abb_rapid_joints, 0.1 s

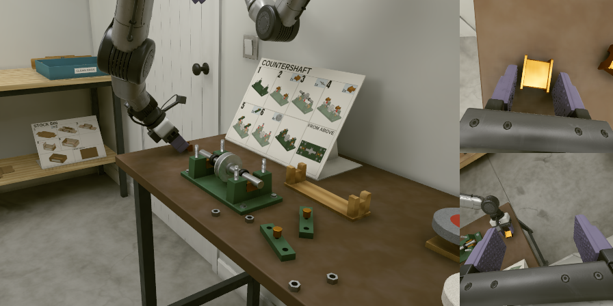R joints 35 1 8 94 48 -108 127, 593 -162 454, 25 72 -64, 94 -34 -1, 94. L joints 21 6 -43 50 67 -59 85, 416 14 25, -14 -63 -77, -98 22 0, 50. Torso joints 753. Base. Camera -651 594 437, 76 -55 -34, -58 -81 2
T_ROB_R: MoveAbsJ [35.2,0.8,7.7,94.5,47.7,-108.2,127.5], vmax, fine, tool0;
T_ROB_R: g_MoveTo 94.0;
T_ROB_L: MoveAbsJ [20.8,6.2,-42.9,50.2,66.5,-58.7,84.5], vmax, fine, tool0;
T_ROB_L: g_MoveTo 49.9;
Set_torso [752.8];
Set_base [0.0,0.0,0.0];

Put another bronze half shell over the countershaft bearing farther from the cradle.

T_ROB_L: MoveAbsJ [21.0,6.2,-43.0,50.0,66.5,-58.8,84.7], vmax, fine, tool0;
T_ROB_L: g_MoveTo 9.9;
